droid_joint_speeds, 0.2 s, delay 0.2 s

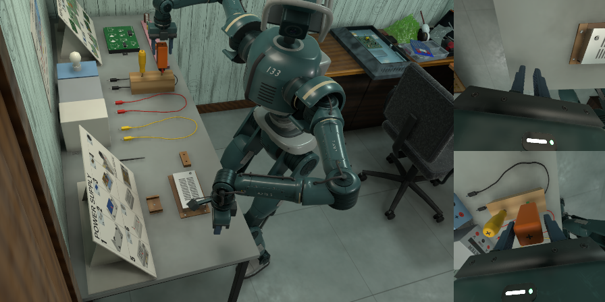R joints 80 115 -79 121 94 -90 -67, 240 -504 193, 0 -1 -100, -96 27 0, 58. L joints 88 63 -101 107 85 -78 16, 433 309 98, 1 0 -100, -46 -89 0, 18. Torso joints 403. Base. Camera 878 861 1129, -44 -56 -70, -85 51 12

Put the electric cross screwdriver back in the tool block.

[0.04, -0.11, 0.44, -0.12, 0.20, -0.44, 0.04, 0.47, 0.00, 0.00, 0.00, 0.00, 0.00, 0.00, 0.00, 0.84, 0.000, 0.000, 0.000, 0.00]
